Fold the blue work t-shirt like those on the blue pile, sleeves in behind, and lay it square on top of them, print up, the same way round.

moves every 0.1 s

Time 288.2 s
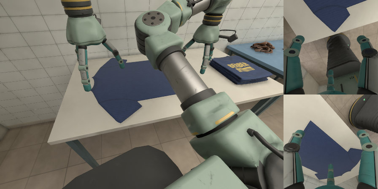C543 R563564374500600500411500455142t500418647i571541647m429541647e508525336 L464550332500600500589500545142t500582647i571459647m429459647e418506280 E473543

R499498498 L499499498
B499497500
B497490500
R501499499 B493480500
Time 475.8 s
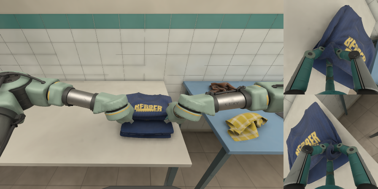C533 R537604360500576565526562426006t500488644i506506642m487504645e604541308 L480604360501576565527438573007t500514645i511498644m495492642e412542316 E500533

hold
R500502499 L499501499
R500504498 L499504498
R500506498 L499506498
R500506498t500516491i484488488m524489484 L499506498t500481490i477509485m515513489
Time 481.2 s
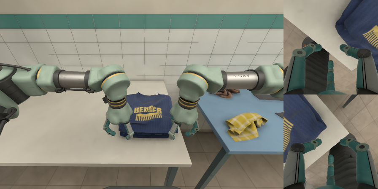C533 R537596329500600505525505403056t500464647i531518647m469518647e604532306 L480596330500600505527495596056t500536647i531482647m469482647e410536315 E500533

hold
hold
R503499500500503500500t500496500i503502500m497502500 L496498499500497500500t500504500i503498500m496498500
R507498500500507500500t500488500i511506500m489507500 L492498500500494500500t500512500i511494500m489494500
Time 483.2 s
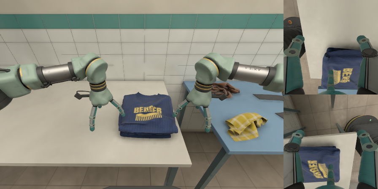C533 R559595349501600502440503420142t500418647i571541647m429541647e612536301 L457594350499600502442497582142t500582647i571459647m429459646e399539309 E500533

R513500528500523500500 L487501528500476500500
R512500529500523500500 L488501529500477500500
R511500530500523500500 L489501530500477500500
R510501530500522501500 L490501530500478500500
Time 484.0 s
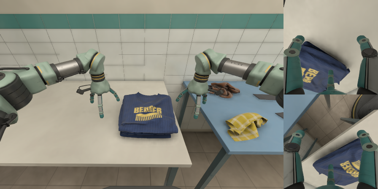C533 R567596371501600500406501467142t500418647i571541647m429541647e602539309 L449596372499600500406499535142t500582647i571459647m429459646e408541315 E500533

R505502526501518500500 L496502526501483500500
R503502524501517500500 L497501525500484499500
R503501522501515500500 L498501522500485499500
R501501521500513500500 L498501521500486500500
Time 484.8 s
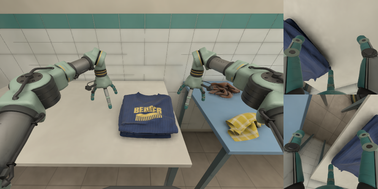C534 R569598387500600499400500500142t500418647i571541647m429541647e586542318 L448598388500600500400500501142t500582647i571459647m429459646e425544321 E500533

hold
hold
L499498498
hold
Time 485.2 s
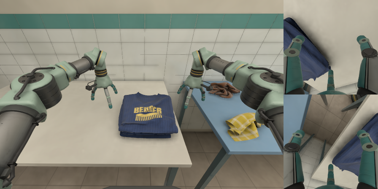C533 R569598387500600500400500501142t500418647i571541647m429541647e586542318 L448598388500600500400500501142t500582647i571459647m429459646e425544321 E500533

hold
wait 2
R499498497 L500499497
R499498496 L500499496
hold
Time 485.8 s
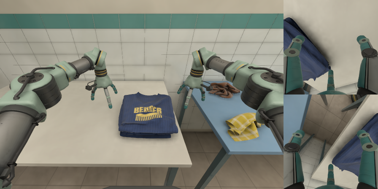C533 R569598387500600500400500501142t500418647i571541647m429541647e586542318 L448598388500600500400500501142t500582647i571459647m429459646e425544321 E500533

hold
hold
R499507499 L501507499
R498515501 L501515500
R498524502 L502524502
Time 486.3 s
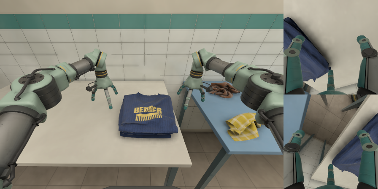C533 R568600387500600500400500501142t500418647i571541647m429541647e586543318 L448600388500600500400500502142t500582647i571459647m429459646e425545321 E500533

R497525503 L502526502
R497527502 L503527502
R496526501 L503526500
R495524499 L505523500
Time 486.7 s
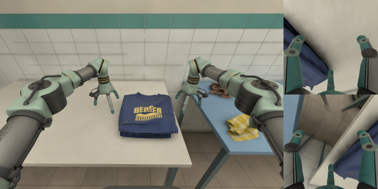C533 R567610389500600500400500501142t500418647i571541647m429541647e585549319 L449610390500600500400500501142t500582647i571459647m429459646e426551322 E500533

R493520499 L506520499
R490514499 L509515499
R488510499 L510511497
R487505499 L511505498
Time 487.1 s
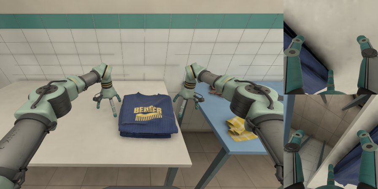C533 R564616389500600500400500501142t500418647i571541647m429541647e583553320 L452616390500600500400500501142t500582647i571459647m429459646e429555323 E500533

R486502498 L511502498
R486498499 L512499498
R486497499 L512497498
R486495500 L511495499
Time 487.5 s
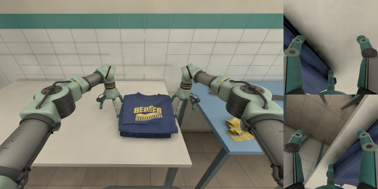C533 R560617389500600500400500501142t500418647i571541647m429541647e580553321 L456617390500600500400500501142t500582647i571459647m429459646e432556323 E500533

R486494500 L509493500
R488492501 L509493500
R489492501 L509492500
R489492501 L509492500
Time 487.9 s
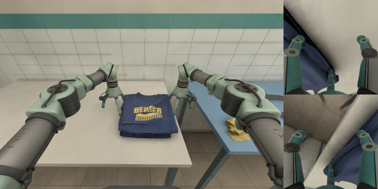C533 R555615390500600500400500501142t500418647i571541647m429541647e576552322 L459615391500600500400500501142t500582647i571459647m429460647e436555324 E500533

R490493500 L509492500500500500500
R491494500 L508494499m500497500
R493495499m499501499 L507495498m499496499
R495497498m499502499 L505497497m499494499
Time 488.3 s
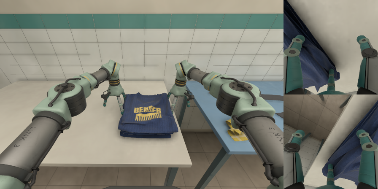C533 R552613391500600500400500501142t500418647i571540647m430539647e573552323 L462613393500600500400500501142t500582647i571460647m430463648e441554324 E500533

R497498498m498503499 Lm499493498
Ri500502500m498503499 Li500499500m499493498
hold
Rm499503499
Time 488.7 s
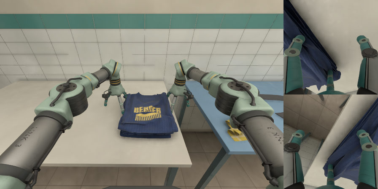C533 R552613392500600500400500501142t500418647i571541647m429540647e572551323 L463613393500600500400500501142t500582647i571460647m429456646e442554324 E500533

hold
Li500498499m499500500
Ri500501499m498503499 Lm499501500
R500497497 L499497496
R501495497 L497495497i500497499m500502500
R504492497 L494493497
R508492497 L491492497i501499500
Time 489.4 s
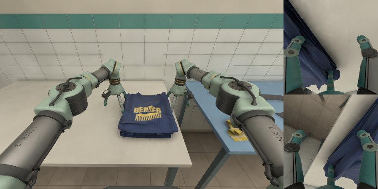C533 R552612391500600500400500501142t500418647i571541646m428543646e572551323 L462612393500600500400500501142t500582647i571458646m429458646e442553324 E500533

R512491497m501500500 L488491495i500501501m500501501
R514491496i500500501m501499501 L485491495
R517490495m501498501 L483490494
R519489493 L481489493i500501500
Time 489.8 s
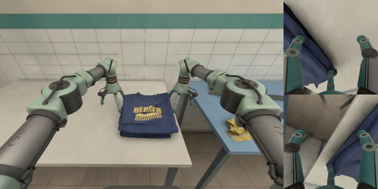C533 R557609391500600500400500501142t500418647i571542647m429542647e576549322 L457609392500600500400500501142t500582647i571458647m428459647e438551324 E500533

R520487492 L480487492
R521485491i500499500 L480485491
R518482490 L482483490
R516480490 L485481490
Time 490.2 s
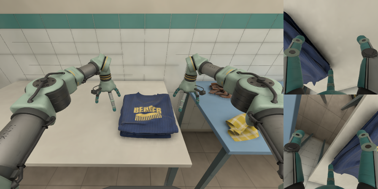C533 R564604389500600500400500501142t500418647i571541647m429541647e582546319 L451604390500600500400500501142t500582647i571459647m429459647e429548322 E500533

R513479491 L489480490
R510480492 L492480492
R506487494 L496486494
R502493496 L498493496
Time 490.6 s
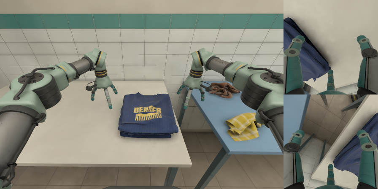C533 R568598387500600501400500501142t500418647i571541647m429541647e586542318 L447598388500600500400500501142t500582647i571459647m429459647e424544321 E500533

hold
hold
R499498498500497499500t500504500i496498500m504498500 L501498498500502501500t500496500i496502500m504502500
R498496498501495499500t500512500i489494500m511494500 L501496498501505501500t500488500i490506500m511506500
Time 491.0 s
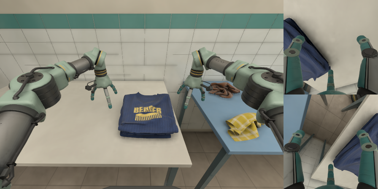C533 R568598387500600500400500501142t500418647i571541647m429541647e586542317 L447598388500600500400500501142t500582647i571459647m429459647e425543320 E500533

R497495499501492498500t500511500 L503495499502508501500t500489500i490506500
R496494499502491498500t500509499i491495499m508495499 L503495499502509501500t500491500i491505500m508505499
R495494500502489498500t500506499i491495499m508495499 L504495499502511502500t500494499i491505499m508505499
R494494500502488498500t500505500i491495500m509495500 L505494499502512502500t500495500i491505500m509505500
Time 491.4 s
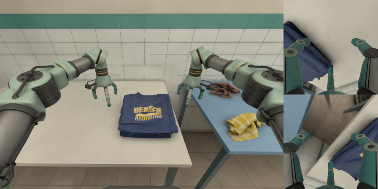C533 R567596387502600502401503490116t500433646i556533647m443533647e586540317 L449596388498600502401498512117t500567647i557467647m443467647e425542320 E500533

R494494500502487498500t500506500i490494500m510494500 L507494499502513503500t500494500i490506500m510506500
R492493500503486498500t500507500i489494500m510494500 L508493500503514502500t500493500i490506500m510506500
R491493500503485497500t500508500i490494500m510494500 L510493500503515503500t500492500i490506500m510506500
R490493500503484497500t500508500i490494500m510494500 L510493500503516502500t500492500i490506500m510506500
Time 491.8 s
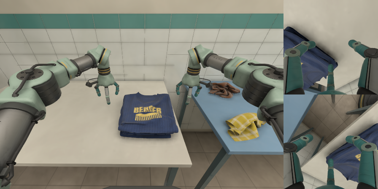C533 R565594388504600506404506473092t500441646i544525647m455526647e585539317 L451594389496600506404494529092t500559647i545474647m455474647e426541320 E500533

R488494500503484497500t500508500i490494500m510494500 L512494500503516503500t500492500i490506500m510506500
R488494501503483497500t500508500i490494500m510494500 L512495500503517503500t500492500i490506500m510506500
R487495501503483497500t500508500i496498500m504498500 L514495500503517503500t500492500i496502500m505502500
R486495501503482497500t500512500i496498500m505497500 L515495500503518503500t500489500i495502500m505503500
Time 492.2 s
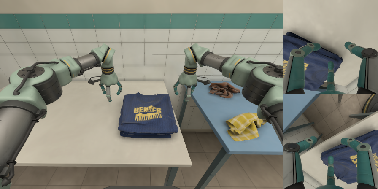C533 R561593389506599510411510456070t500450646i534520647m465520647e584537317 L455593390494599510412490546071t500550647i535480647m465480647e428539320 E500533

R485496501504482497500t500512500 L516496500504518503500t500488500
R484497501504481497500t500502500i494497499m506497499 L516497500504519503500t500498499i495503499m505503499
R484498501504481496500t500508498i485491496m515491496 L517498500504519503500t500491498i486509496m515508496
R483499501503481496500t500503499i497498499m503498499 L517499501503519503500t500497499i497502499m503502499
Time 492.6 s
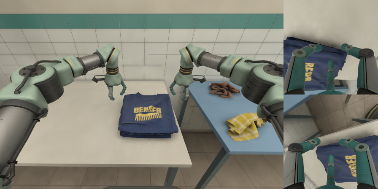C533 R555592390507598516425516436052t500461646i527516646m473516646e583536317 L461592391493598516427484566052t500539646i527484646m473484646e429538321 E500533

R482500501503481496500t500511498i492495497m508495497 L518501501503519503500t500489498i491505497m509505497
R482502501503481497500t500500501i508505502m492505502 L519502501504519503500t500500501i507496502m493496502
R482503501504481497500 L519503500504519503500m493496502
R482504501503482497500 L519503500504518503500
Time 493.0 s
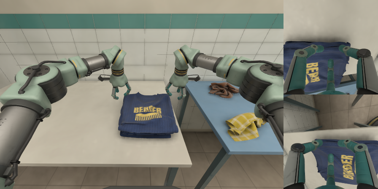C533 R549593391507597522443522421050t500466646i528516646m472516646e582536318 L468593392493597522445478581049t500534646i528484646m472484646e431538321 E500533

R482504501503482497500 L519504500503518503500
R482505501503483497500 L519505501503517503500t500501500
R482505501503483497500t500499500 L519506501503517503500
R482505501503484497500 L519506500503516502500
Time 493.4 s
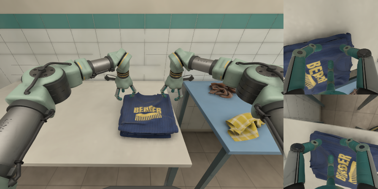C533 R543595392506596527463527411056t500465646i531518647m469518647e580537319 L475595393494596527465473590055t500536646i530482647m469482647e434540322 E500533

R482505501503484498500 L518506500503516502500
R483506501503485498500 L517506500503515502500
R485506501503486498500 L516505500503514502500
R486506500503487498500 L515505500503513502500
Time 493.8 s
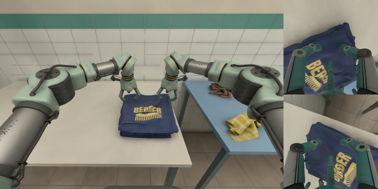C533 R536598393503595531481531407056t500464646i531518647m469518647e579539319 L482598394497595531483469594055t500536646i530482647m469482647e436541322 E500533

R487504500503488498500 L514505500502512502500
R487504500502489498500 L513505500502511502500
R489503500502491498500 L511504499502509502500
R491504500501493499500 L509504499502507501500
